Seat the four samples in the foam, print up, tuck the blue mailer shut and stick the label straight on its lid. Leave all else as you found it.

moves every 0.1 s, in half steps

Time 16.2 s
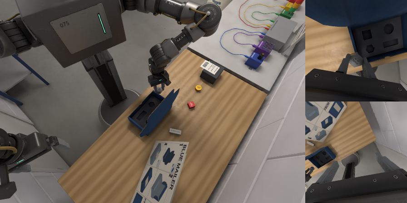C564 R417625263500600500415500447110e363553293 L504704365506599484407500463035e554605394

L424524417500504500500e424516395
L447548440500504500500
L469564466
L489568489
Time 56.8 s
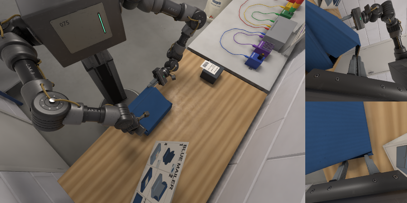C564 R477716312513598516577500436049e417611296 L490702372432504427454421539002e558643452

L514532486440500427500e494516491
R500510500 L514528486445500433500e496514484
L516524485454500444500e497510483
L514520486465500456500
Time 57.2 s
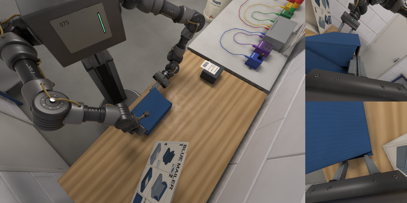C564 R477716312513598516577500436050e417611297 L493708369435506425428466560002e557646449

L511518489476500470500
L510518490483500480500
L509516492487500484500
L504516493490500487500
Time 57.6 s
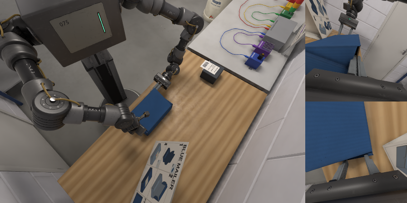C564 R478716312513598516577500436050e418611297 L495711368435506424424482563002e555649448

L501514496492500489500
L501512496493500490500
hold
hold
L503504494
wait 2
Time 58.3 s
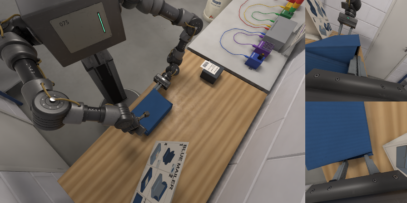C564 R478716312514598516577500436050e418611297 L494713368436506424424487563002e555650447

L501502499503502503500
R497506500 L499502501508504509500
R499486499500500500500 L497502503
R499460499500502500490
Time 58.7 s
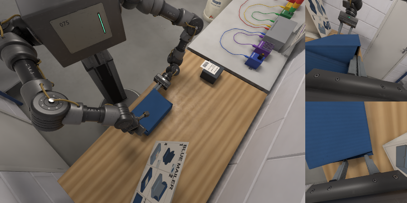C564 R477714312514598516576500435050e417611296 L494712369434506425425483564002e555650447

R501438499
R507432507
R538446536503500492500 L499504501
R565470563504500484500e524494516
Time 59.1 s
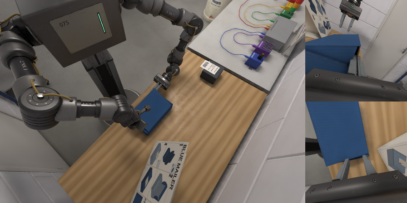C564 R480702315516597516576498435040e416603295 L494712369434506425425483564002e555650447

R563502570503500486500e535514524
R542524560
R517526534
R503518514 L500504503503500500514
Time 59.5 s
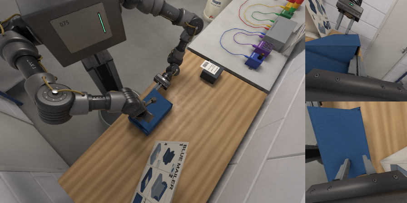C564 R490705327522596517576495435040e423607300 L494712369434506425425483564002e555650447

L501502504503500500508
R497504500 L504502507
L514502514
L522504523
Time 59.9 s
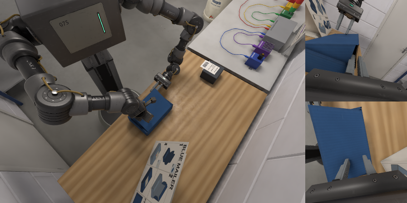C564 R489706327522596518576495435040e422607300 L496713371434507425425482564009e555649448

L529502533
R499504499 L534500537501500501521
R496510501 L544504541511494506500
R494516503 L555506544524484513500
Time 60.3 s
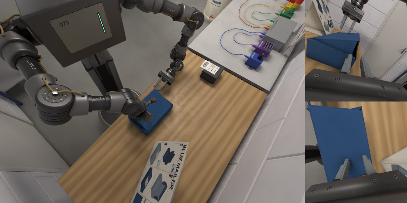C564 R489706327522596518576495435039e422608300 L503713378436509423424477561030e556646454

R493524504 L575504553534474523500e505464559
R493528504 L590504563539466529500e502458568
R493528504 L601504572541460533500e497458574
R494526503 L604502574535456536500e492464569
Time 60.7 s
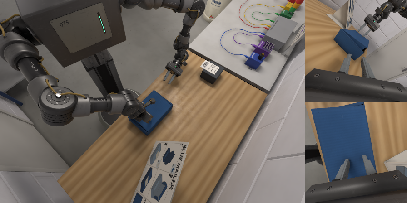C564 R488711328522596517576495435039e422611300 L522714392454520413421448530030e556638468

R494524503 L605504576529452538500e488476559
R496522501 L605504576524452541500e485486548
R497516500 L607502574518452544500
R497514500 L604500574511450545500
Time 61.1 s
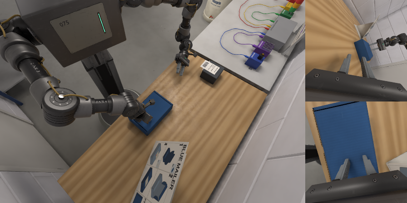C564 R488714329522596517576495435039e423614301 L544714408478524406436423495030e554634479

L604500574505450545500
L605500576498450547500e466534536
L605498573491452548500e454548542
L605498576485454548500e443560545
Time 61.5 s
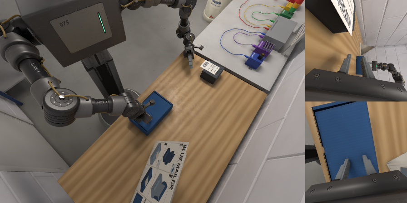C564 R488715329522596517576494435039e423614301 L566714423503519402470407481030e547640486

L600498573481458547500e433574538
L593498569478462544500e423588528
L577498559479468535500e425590509
L559500549481476527500e432584494
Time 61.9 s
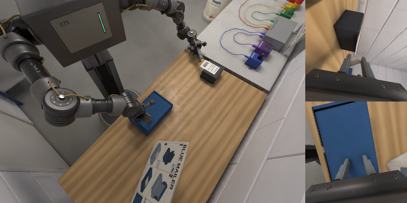C564 R488715329522596517576494435039e422614301 L584713437522509403501400491030e533656492

L535502530489484517500e458556488
hold
hold
hold
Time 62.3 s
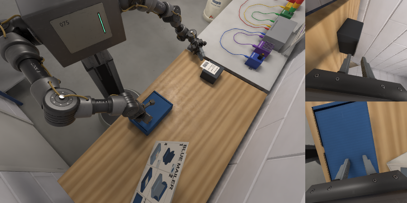C564 R488715329522596517576494435039e423614301 L587713439526507404507400495030e528663490

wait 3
L499500499
hold
L499500499
hold
hold
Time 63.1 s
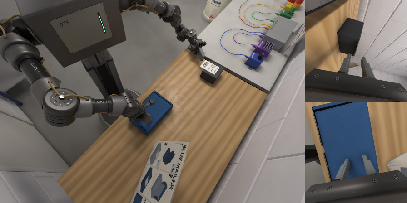C564 R488715329522596517576495435039e423614301 L587713439526507404507400495030e528663490

R499478499 L503500486500500500503
R494450494503500500473 L509502472500500500494e514484503
R483426474506500497500 L509502463e517480503
R468422456509502497500 L507502465500500500487e514482503
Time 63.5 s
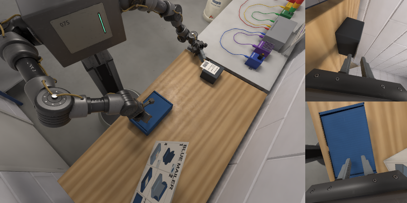C564 R486706327522596519576495435024e419608298 L588714435526507404507400495024e530661490

R466434452510502496500 L506500472e511488500
R472454463507502496500 L503500480501500499480e507492501
R486478480 L501502490e503494503
L503502497e501496504
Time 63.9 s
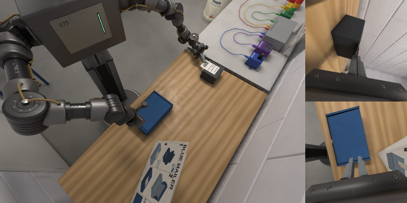C564 R481696319525594523574496433012e409601291 L589714430526507404506400494000e532659491

R501500501501500501500
L501500499
hold
hold
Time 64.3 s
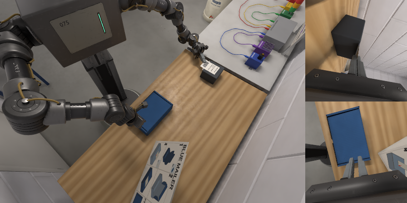C564 R481696319525594523574497433012e410601291 L589714430526507404506400495000e532658491

hold
L503474500
L500444497e531428534
L490420490500500500500
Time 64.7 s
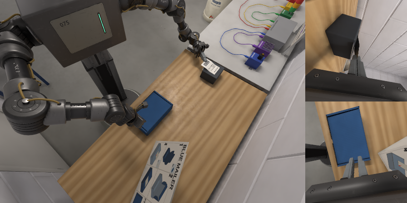C564 R481696319525594523574497433012e410601291 L589711430526507404506400495000e535651494

L470418479
L441440454
L413472431500502500500
L396492420
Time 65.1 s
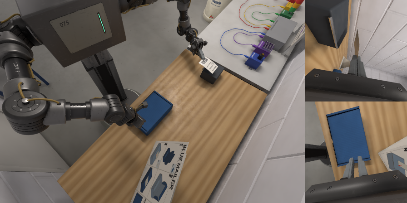C564 R481696319525594523574497433012e410601291 L578697421527507404507400494000e543633497

L393500417
L390504414
L392504416
L390504414499504501500
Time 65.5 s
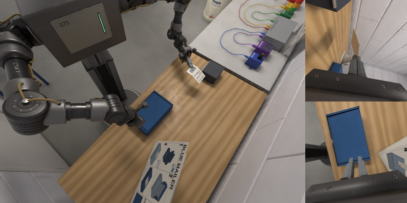C564 R481696319525594523574497433012e410601291 L557697404526507404506400494000e542636496

R500500500 L390504414
L390506414
L389506413
L392504413
